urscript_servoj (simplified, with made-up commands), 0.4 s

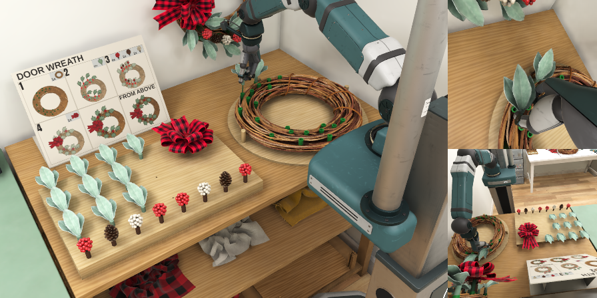R joints 6 64 58 58 65, 702 -29 84, -20 57 -80, 26 -76 -60, 0, tips 19 49 120, 17 70 108, 6 43 74. Torso joints 717. Base. Camera -434 761 940, 65 -41 -64, -55 -83 -3
servoj([0.1035, 1.1164, 1.0179, 1.0054, 1.1351])
rq_move(255)
set_thumb([0.019, 0.049, 0.120])
set_index([0.017, 0.070, 0.108])
set_middle([0.006, 0.043, 0.074])
set_torso([0.717])
set_base([0.000, 0.000, 0.0000])

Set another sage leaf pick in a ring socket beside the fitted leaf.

servoj([0.0995, 1.1439, 1.0227, 0.9732, 1.1304])
set_thumb([0.020, 0.054, 0.117])
set_index([0.017, 0.067, 0.108])
set_middle([0.006, 0.043, 0.075])
set_base([0.000, 0.000, -0.0002])
